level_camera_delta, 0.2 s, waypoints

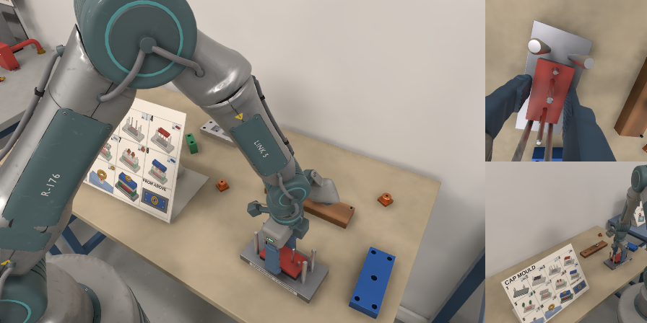R 64 712 454, 6 99 9, 61 -11 79, 53. Base. Camera 758, -4 69 72, 100 6 0

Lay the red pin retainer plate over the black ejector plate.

R499500501500500500514 B500500500
